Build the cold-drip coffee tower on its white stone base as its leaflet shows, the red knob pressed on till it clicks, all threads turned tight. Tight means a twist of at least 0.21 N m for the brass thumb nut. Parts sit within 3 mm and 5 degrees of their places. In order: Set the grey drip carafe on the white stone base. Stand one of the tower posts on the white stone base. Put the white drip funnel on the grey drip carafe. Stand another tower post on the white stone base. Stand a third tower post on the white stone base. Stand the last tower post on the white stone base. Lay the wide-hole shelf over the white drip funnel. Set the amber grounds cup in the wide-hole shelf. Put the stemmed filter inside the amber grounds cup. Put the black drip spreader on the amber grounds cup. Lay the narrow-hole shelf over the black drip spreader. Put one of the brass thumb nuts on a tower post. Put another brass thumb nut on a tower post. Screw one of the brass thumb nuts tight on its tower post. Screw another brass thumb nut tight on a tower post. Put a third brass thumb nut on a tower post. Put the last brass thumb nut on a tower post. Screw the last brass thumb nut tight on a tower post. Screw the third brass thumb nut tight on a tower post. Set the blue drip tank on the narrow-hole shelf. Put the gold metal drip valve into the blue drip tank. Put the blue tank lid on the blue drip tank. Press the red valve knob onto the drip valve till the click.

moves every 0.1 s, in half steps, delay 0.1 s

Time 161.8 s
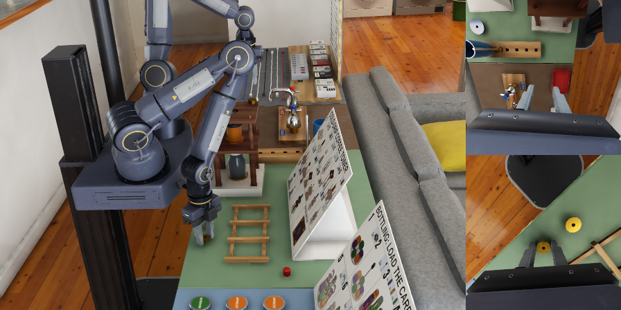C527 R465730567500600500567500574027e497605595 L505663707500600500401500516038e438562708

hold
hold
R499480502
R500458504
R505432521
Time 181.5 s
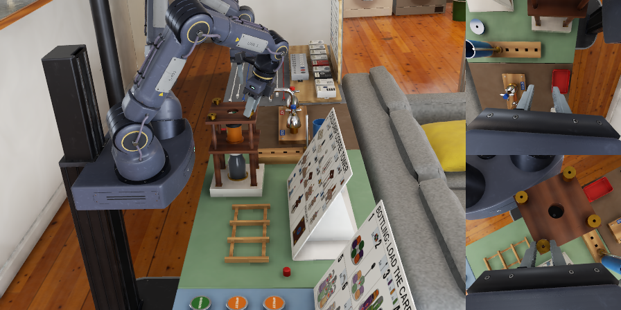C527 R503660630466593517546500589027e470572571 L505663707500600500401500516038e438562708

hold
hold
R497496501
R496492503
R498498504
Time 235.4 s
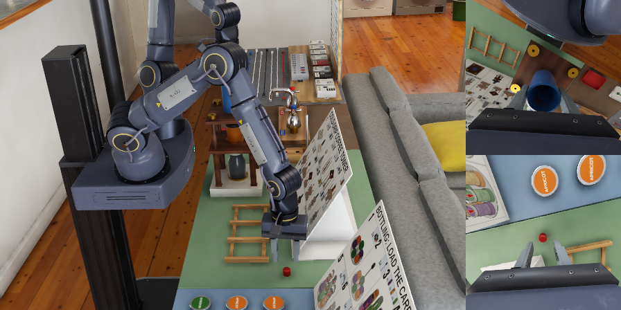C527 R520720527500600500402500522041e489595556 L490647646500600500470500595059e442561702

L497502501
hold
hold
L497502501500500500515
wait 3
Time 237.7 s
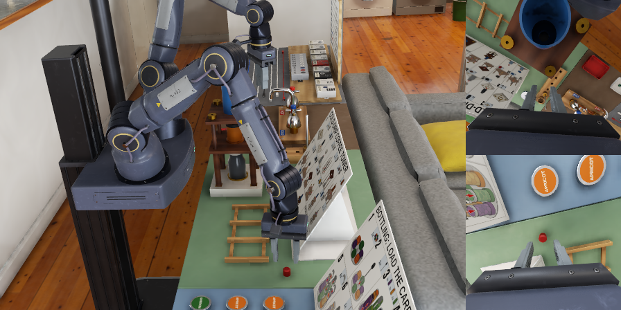C527 R520720527500600500402500522041e489595556 L517651660499600500461500592026e454562698

L572566551499488497500e562522484
L576566553501488498500
L577564551501488498500
L575564550499488497500
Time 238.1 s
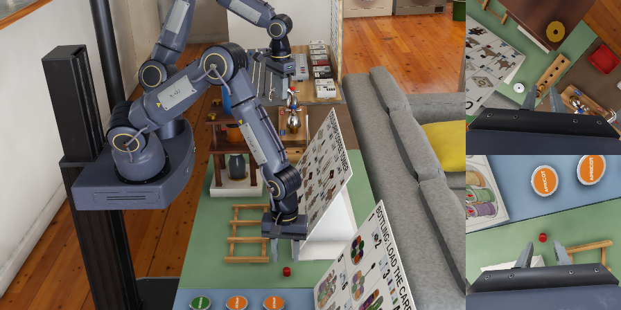C527 R520720527500600500402500522041e489595556 L533665671499600500453499588026e467567695

L575564550499490497500
L573562545500492500500
L563554535500494500500
L545540522501496498500
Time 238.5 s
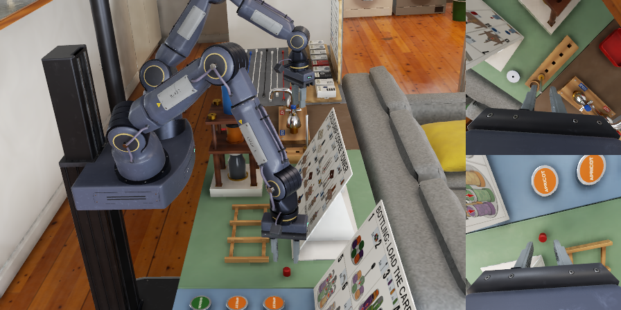C527 R520720527500600500402500522041e489595556 L548678680499600500447499585026e482577695

L525522512
L511508504
hold
hold
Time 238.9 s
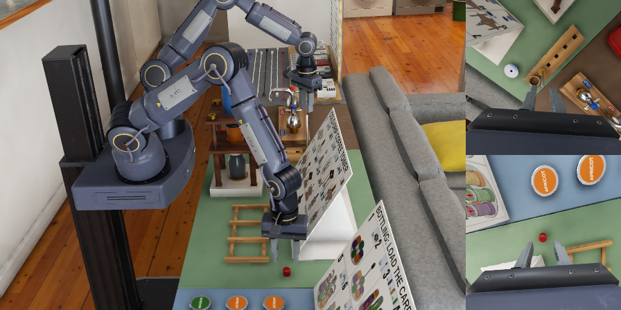C527 R520720527500600500402500522041e489595556 L554683683500600500446500584026e488582695

hold
L500512500
L503526499
L503536499
L500538500
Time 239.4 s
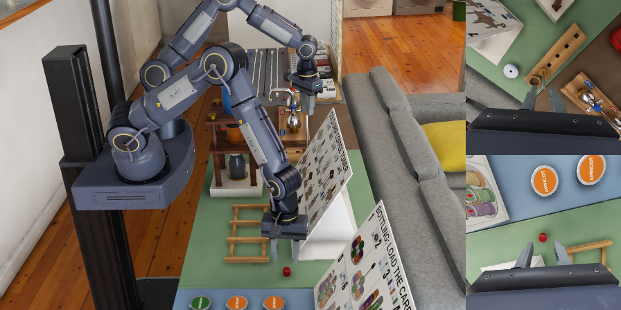C527 R520720527500600500402500522041e489595556 L554686682500600501446499584026e489583695

L497534501
L497528501
L498516499
hold
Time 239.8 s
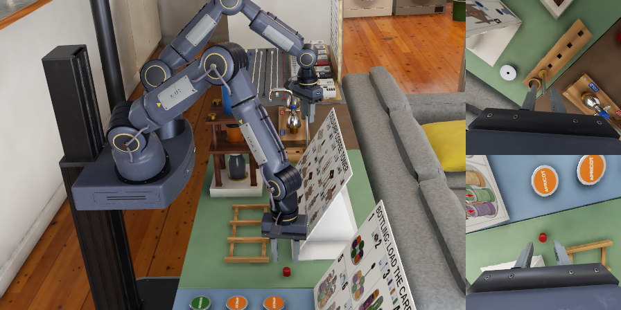C527 R520720527500600500402500522041e489595556 L554693682500600500446499584026e493587695

hold
L497498501498500499474
hold
hold
hold
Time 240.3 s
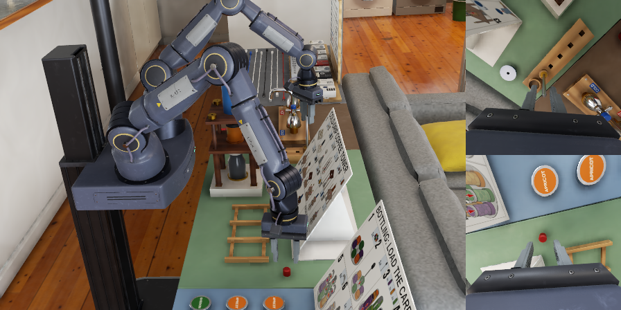C527 R520720527500600500402500522041e489595556 L554693682500600500446500584026e493587695

hold
hold
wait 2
L498478499
L498456499
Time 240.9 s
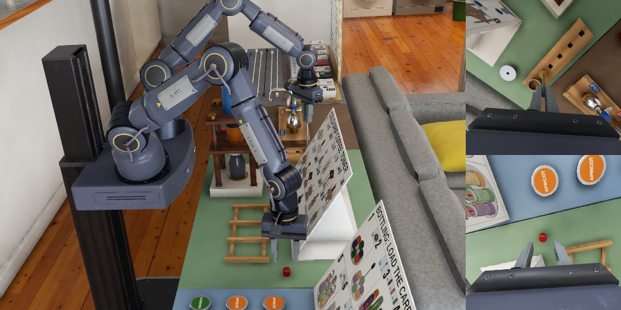C527 R520720527500600500402500522041e489595556 L554693682500600500446500584007e493587695

L493426496
L484410491
L466400483
L452400476
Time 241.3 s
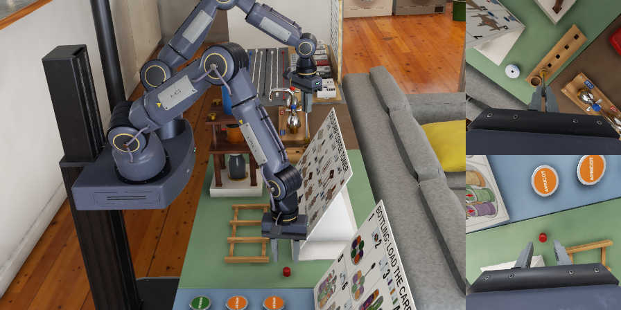C527 R520720527500600500402500522041e489595556 L553681682501600500446501584007e487581696

L443404471e435450494
L439406466
L437410465
L438410468
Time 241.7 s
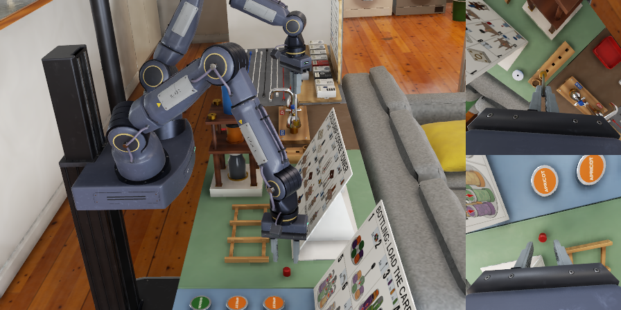C527 R520720527500600500402500522041e489595556 L543661676501600500446501584007e473570695

L439408469
L440408467
L441406465
L442406468
